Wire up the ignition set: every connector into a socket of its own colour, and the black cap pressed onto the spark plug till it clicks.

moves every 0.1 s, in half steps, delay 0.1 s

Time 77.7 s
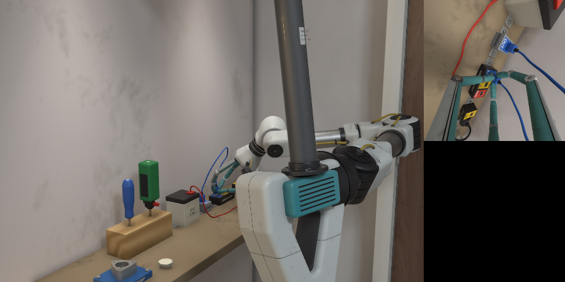C512 R503634670442575533440434545009t500494695i512505698m487505698e630575613

Ri482495493
Rm519495493
R500500496i481495493
Rt500501500
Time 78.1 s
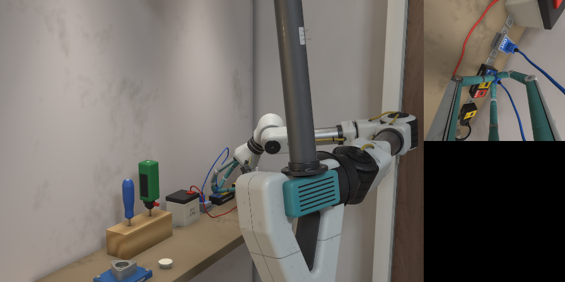C512 R503634670444576532439436546009t500494695i512505698m487505698e630575613

hold
R500498496m520495493
R500496496i481496494m520496493
R500494496
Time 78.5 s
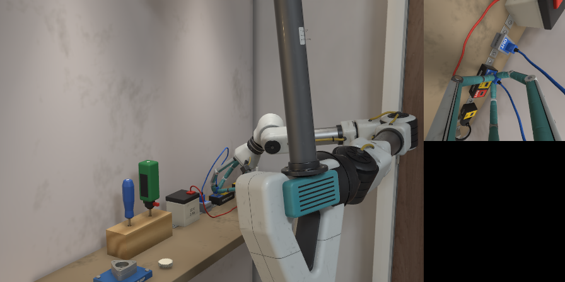C512 R503634670444576532439436546009t500494696i512505698m487505698e630575613

R498494496
Ri480495493
R496498494
R498502496m521496493
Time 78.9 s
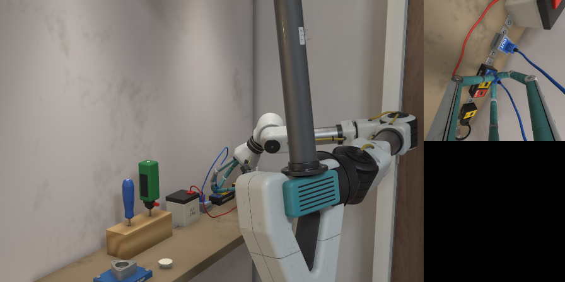C512 R503633670444576532439436546009t500494696i512505698m487505698e629575614

R498504496t500501500
hold
hold
R500504496i479496492
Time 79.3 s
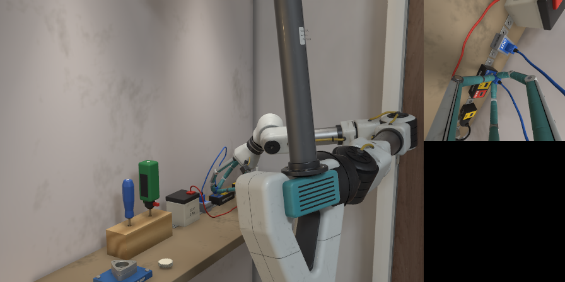C512 R503634670444576532439436546009t500494696i512506698m487506698e629575614

Rt500499500
Ri480496493m520496493
hold
Rt500504499i484491494m517492494
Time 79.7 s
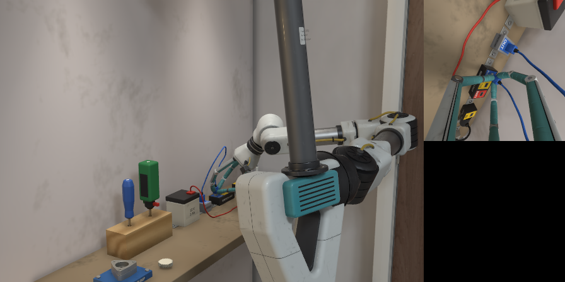C512 R503634670443576532439435546010t500493696i512506698m487506698e629575614

hold
Rt500503499
R500500496
R500496498i483493494
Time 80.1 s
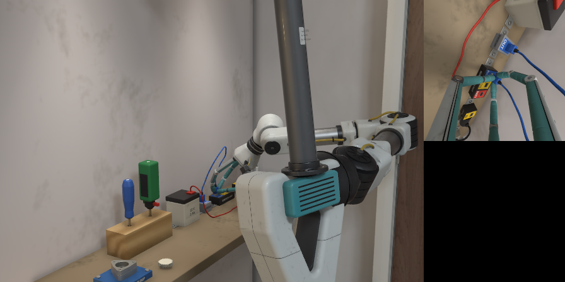C512 R503634670443576532439435546009t500495696i512505698m487505698e629575614

hold
R500498500
Rm518494494
R500500498i483494494
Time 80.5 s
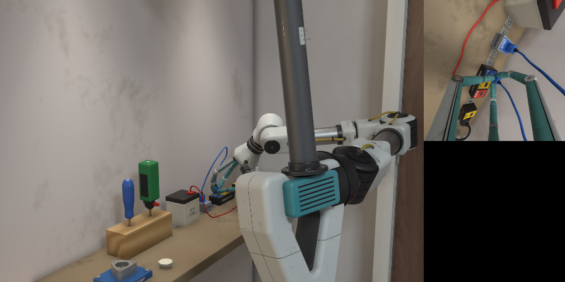C512 R503634670444576532439436546009t500494696i512505698m487504698e629575614

R500502498m518495494
R500504498
hold
R500504498
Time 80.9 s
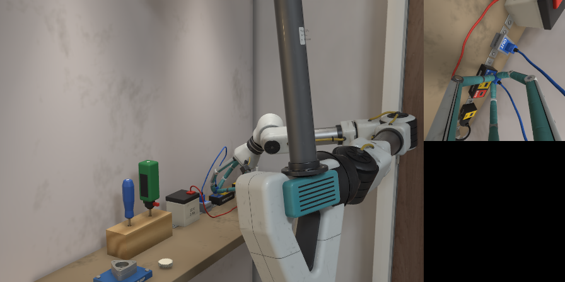C512 R503634670443576532439436546009t500495695i512505698m487505698e629575614

hold
hold
R500504500500494500500t500505498i479492492m522493492
R502504500500490500500t500513494i470486486m531488486
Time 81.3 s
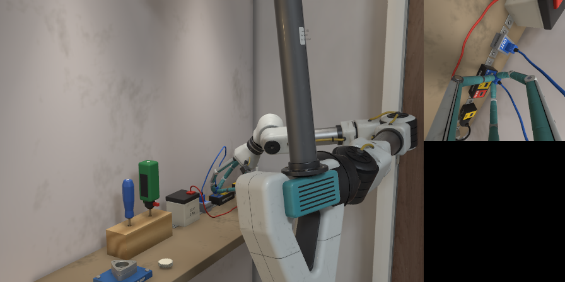C512 R503634670443576531439435546009t500495695i512505698m487505698e629575614

R500506498500496500500t500513494i469486485m533487485
R500506496498506498500i468485484m533487484
R498508496500504498500t500510496
R498508498500498500500m533487484
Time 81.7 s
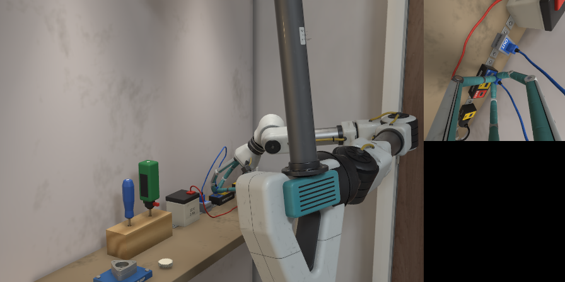C512 R503634670443576531439435545007t500497694i512505698m487505698e629575614

R500510498i467486484
R498512498498498500500m534487484
R498514498
R498514498498502498500t500509497
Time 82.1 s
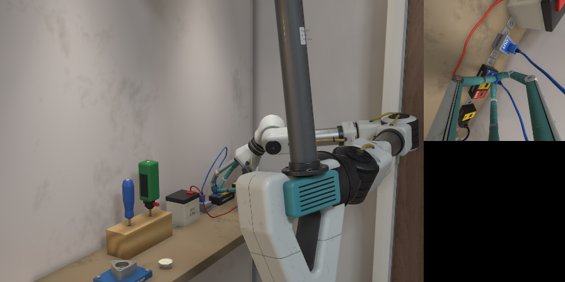C512 R503635670442576530438435544006t500498693i512506698m487505698e630575613

hold
hold
Rt500508497
Ri466486483m535487483
hold
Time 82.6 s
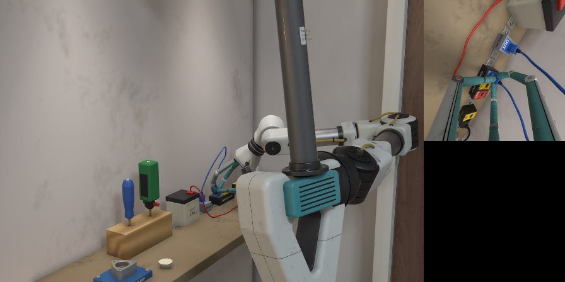C512 R503635670442576531438435544006t500498693i512506698m487506698e630575614

hold
R498506498
R498500498t500506498i474490488m527490488
Rt500502499i491496497m509497497
Rt500499500i500501500m500501500
Ri501501500m499501500
Rt500498500i501500500m499501500
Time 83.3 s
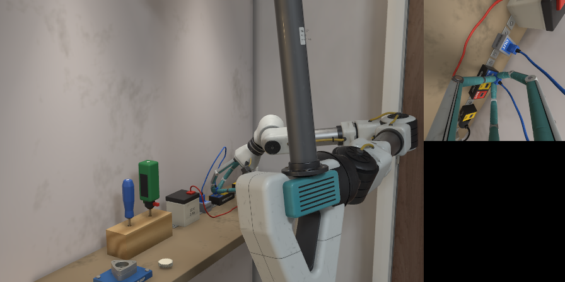C512 R503635670443576530438436545010t500497693i513507698m485507698e629575614

Rt500497500i501500500m499500500
hold
hold
hold
hold
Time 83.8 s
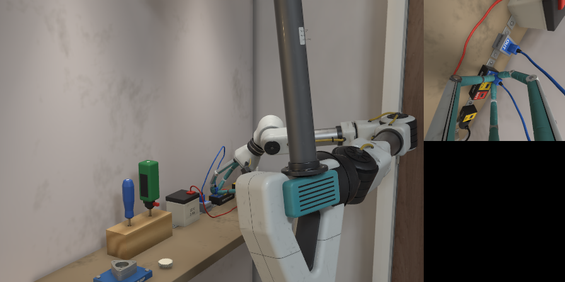C512 R503635670443576530438436545013t500494693i515507698m484507699e629575614

R500496496t500493502i503502500m497502500
R502494496500500498500t500489504i504503500m497503500
R498488498495500488500t500488505i504503501m497503501
R494480500488500477500t500492503m499503501
R490476501482500467500t500493503i501501501m500501501
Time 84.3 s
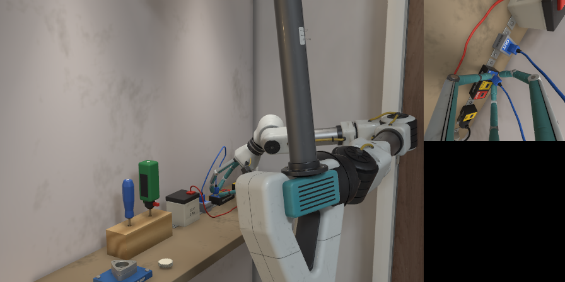C512 R503635670445578529436438546027t500484698i519510699m481510699e627573615

R488476501481498462500t500493502e419438536
R490474501483498463500t500497501e411434534
R490474501483500463500t500500499
R490476501483500463500t500501500
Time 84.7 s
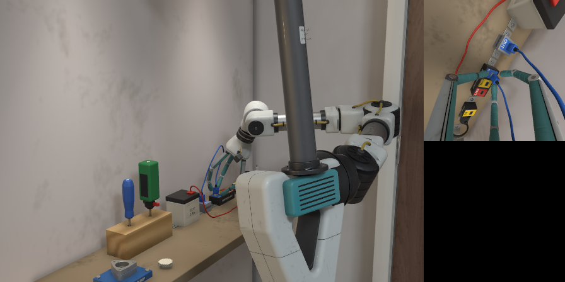C512 R503632671462590520425457551032t500477700i519511700m481511700e613563621

R488476503481500462500
R488474503481500462500
R488478501483500465500
R492484499488500473500
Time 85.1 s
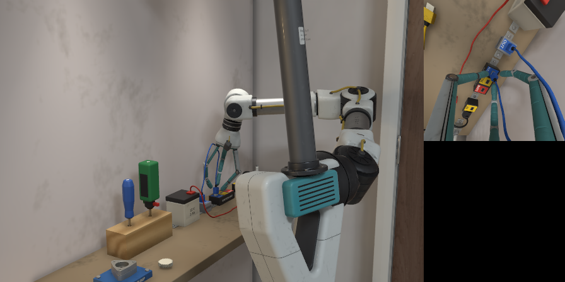C512 R502629671482598509418480554031t500477700i519511700m481511700e596555625

hold
hold
hold
R500498498
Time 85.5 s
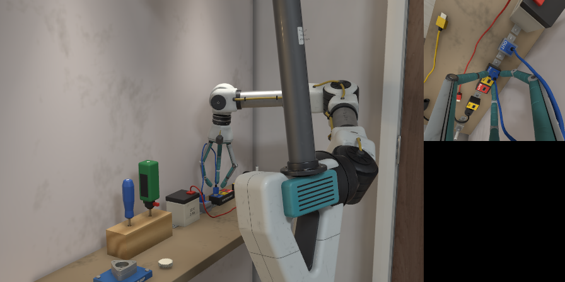C512 R502628671491599505417490555031t500477700i519511700m481511700e591553625

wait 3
R496498506t500504500i497499500m503498500
R493498514t500505499i495498499m505497499
R493496514t500513496i484491495m516491495
Rt500504500i497498500m503498500
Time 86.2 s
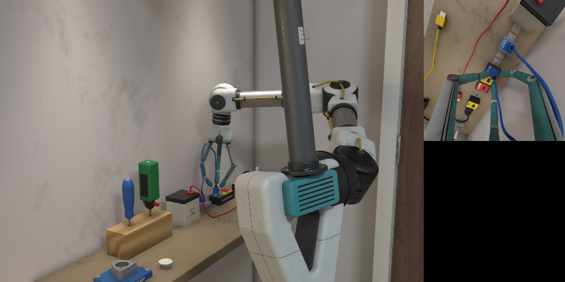C512 R502628672491599505417490555022t500482699i515509699m485508699e590553625

R500496500t500502501i499499501m502499501
Rt500500502i501500503m500500502
Rt500504501m503499501
Rt500505500i496498500m504498500
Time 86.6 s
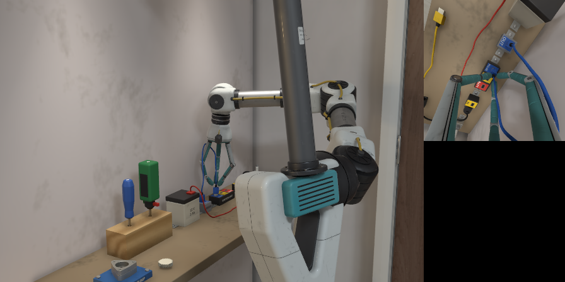C512 R501628673491599506417490555011t500487700i510506699m491505699e589553625

Rt500506500i495497500m504498500
Rt500506500i495498500m505497500
Rt500506500i496498500
Rt500507499i495497499m505496499
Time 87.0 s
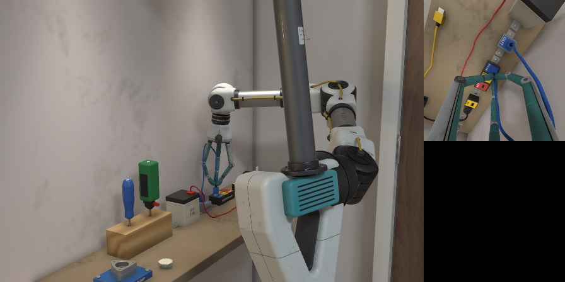C512 R501628673491599506417490555002t500492701i506504700m493504700e589553625

Rt500504499i494496499m506496499
Rm502498499
Rt500507498i495497498m505496498
Rt500517493i482490491m518489491
Rt500527487i471483483m530482483
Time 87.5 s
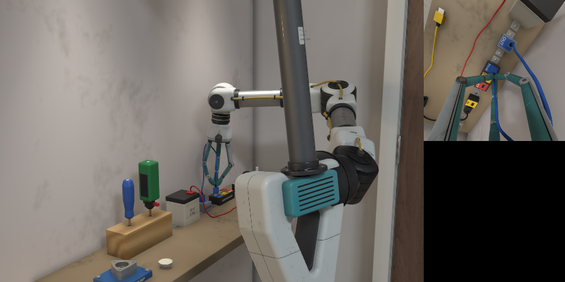C512 R501628673491599506417490555001t500493701i505503701m493504701e589553625

Rt500532484i464479478m537478478
R498498494
R499500490
R497500488
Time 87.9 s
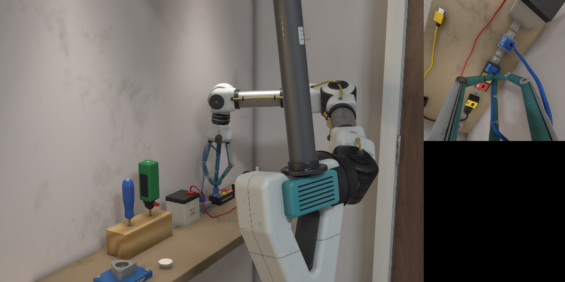C512 R501628673491599506417490555000t500494700i505503700m494504700e590553625

R499504486
R501506488
R503510490
R502516494
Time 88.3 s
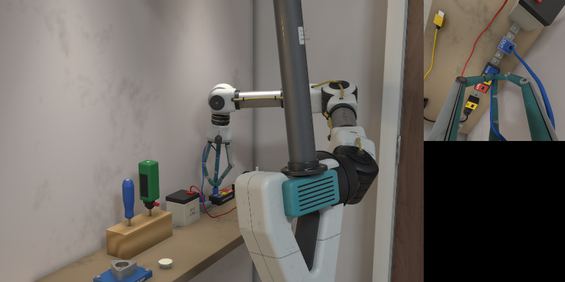C512 R501628671491599506417489555000t500494700i505503700m494504700e590553625

R502522496
R502526496e502510502
R504530496e500506502
R504534496e500512504
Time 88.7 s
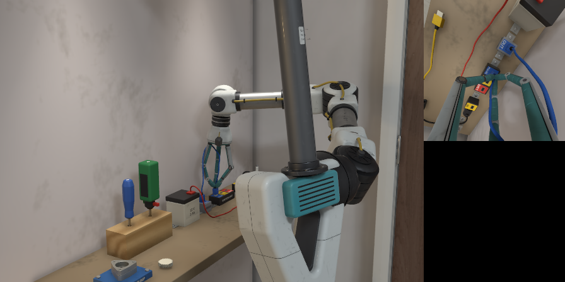C512 R501629671490599506417489555000t500495700i504504699m494504699e591554625

R504538496e502516504
R504538498t500530486i465479480e502516504
hold
hold
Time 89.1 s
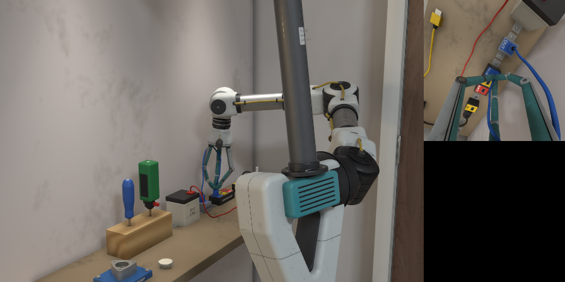C512 R502631671490599507417488555000t500495700i504504699m494504699e591554626

hold
hold
R500512494t500527488i469481483m532480483
R499496492t500515493i481488491m519488491
R499476492t500497499i501499499m500499499
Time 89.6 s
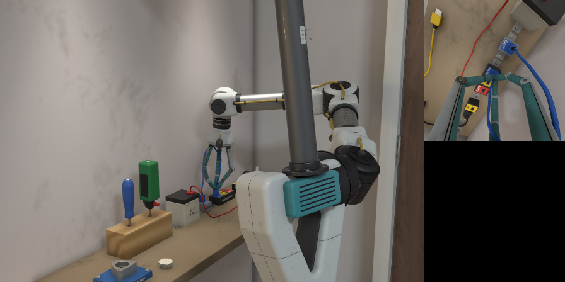C512 R502630671491599506417489555000t500494700i505503699m494504699e591554625

R503458490t500497500i502501500m499500500
R509432487t500492500i508504500m494503500
R517410481500498500500t500487501i514508501m489505500e513468487
R530414474506488494500t500488500m486507499
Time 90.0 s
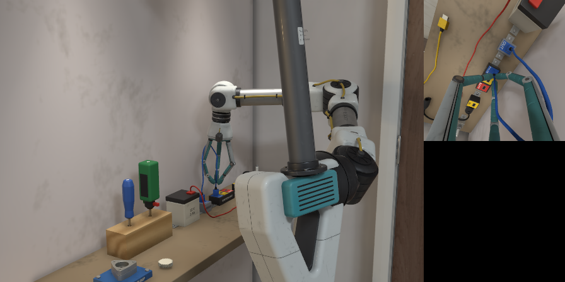C512 R503621670491599506417489555017t500485700i513507699m487507699e592551624

R544434469513476487500t500494500i506504500m493504500
R558458478517466481500i501501500m499501500
R569476493518462479500
R573490511518462477500
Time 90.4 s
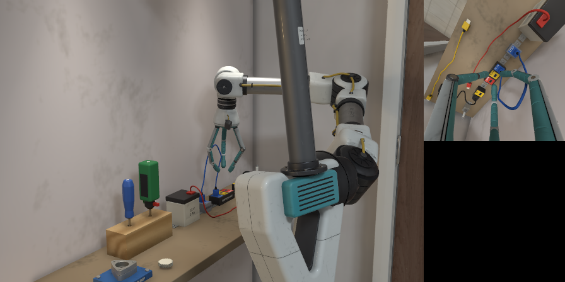C512 R511613667498599513409493540031t500479700i519511700m481511699e598548622

R572500525518462477500
R570504533516462475500e533514494
R570506535516462475500e531512494
R569506537514462473500e529512494
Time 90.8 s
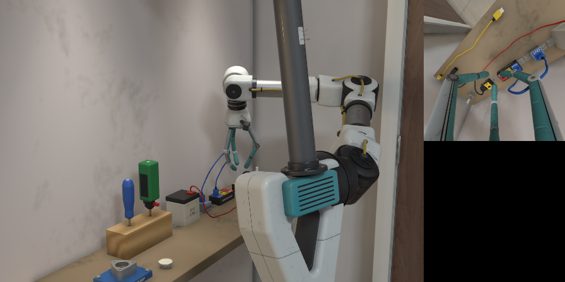C512 R524613673507597523402502518030t500479700i519511700m481511699e604550621

R569506539514462473500e533518494
R567506539514464473500e528520496
R567508539514464471500e526518496
R567508539512466471500
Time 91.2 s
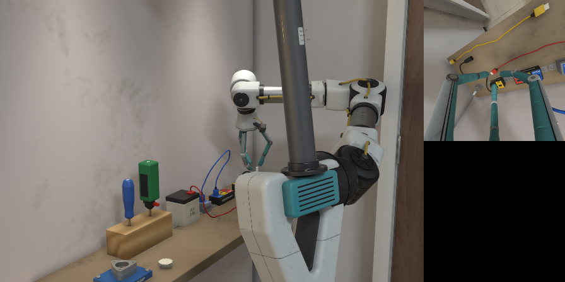C512 R536614681515593533401517498030t500479700i519511700m481511699e609552619

R569506537510464469500
R569506539510466469500
R567508539510466467500
R567508539508468467500
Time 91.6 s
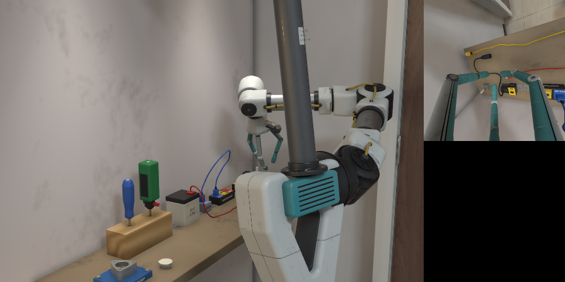C512 R548616688524588542408534480030t500479700i519511700m481511699e614556618

R567508537509468465500e526538498
R569508539507468464500
R569510539507468464500
R569510539507470464500e533542492
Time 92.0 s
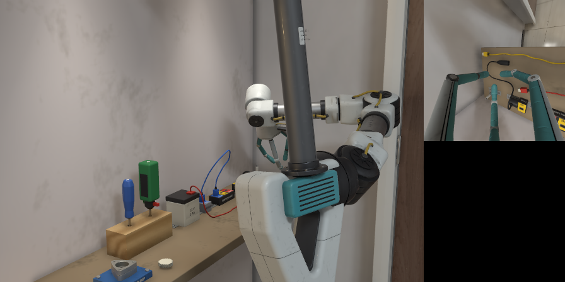C512 R560617696532580550422552466030t500479700i519511700m481511699e619561618

R567514537505470462500e531540492
R564524535505472462500e527544494
R560536535503472460500
R550550528503474460500
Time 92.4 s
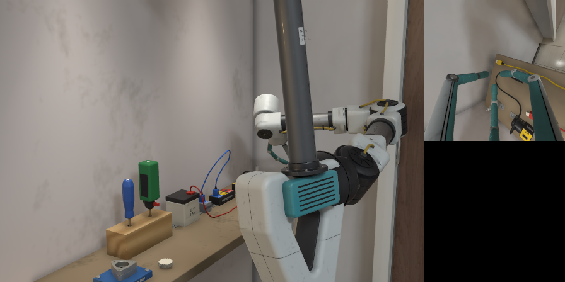C512 R572620703539571558442568456030t500479700i519511700m481511699e624568616

R541562521503474462500
R531566514502478468500e508548499
R523560510502484474500e504548502
R516540505
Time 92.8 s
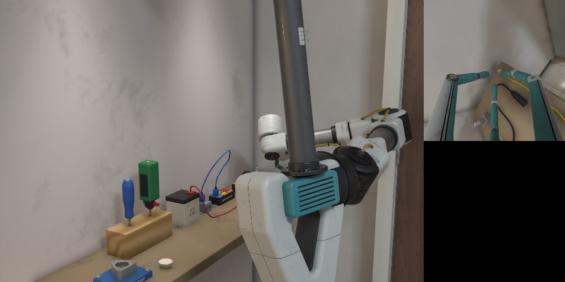C512 R578630707544563564462578450030t500479700i519511700m481511699e626575616

R508520503501496492500
hold
hold
hold
